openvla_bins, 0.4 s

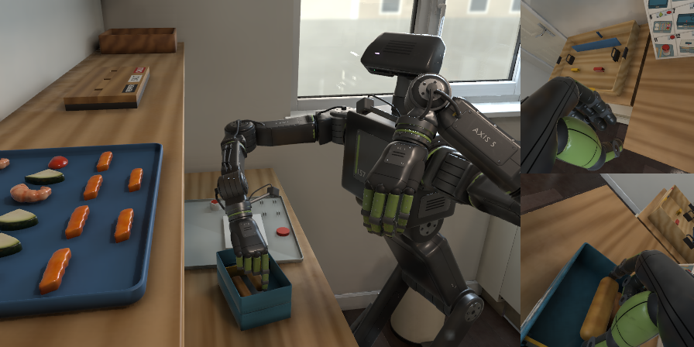R -10 245 1058, 2 94 35, 38 32 -87, 58, tips 15 -2 125, 15 97 126, 6 44 69, -10 41 62, -22 40 56. L 200 82 733, 1 92 40, 63 -31 71, 18, tips 15 -30 125, 21 -63 125, 5 -63 125, -12 -63 122, -27 -66 109. Base. Camera 740, 0 -92 -40

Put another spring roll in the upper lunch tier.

128 144 134 128 128 128 114 128 128 128 128 128 128 128 128 128 128 128 128 128 128 128 128 129 127 128 128 128 49 128 128 128 128 128 128 128 128 128 128 128 128 128 128 128 128 128 128
